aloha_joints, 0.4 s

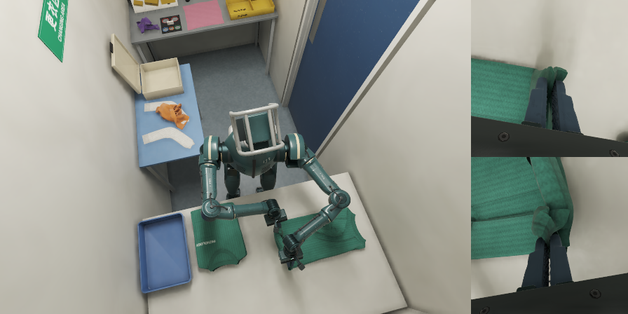R joints 99 0 -103 100 -106 66 -87, 398 130 165, 32 23 -92, 26 -95 -15, 4. L joints 94 35 -102 92 66 -71 74, 590 176 166, 45 9 -89, 20 -98 0, 8. Torso joints 411. Base. Camera 559 -64 1505, -40 -2 -92, 1 100 -3
[1.639, 0.610, -1.778, 1.597, 1.160, -1.244, 1.299, 0.07, 1.727, -0.006, -1.803, 1.752, -1.849, 1.157, -1.521, 0.04, 0.411, 0.000, 0.000, 0.000]

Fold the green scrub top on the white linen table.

[1.724, 0.771, -1.759, 1.718, 1.177, -1.279, 1.233, 0.06, 1.773, -0.100, -1.706, 1.676, -1.802, 1.173, -1.527, 0.00, 0.410, 0.000, 0.000, 0.000]
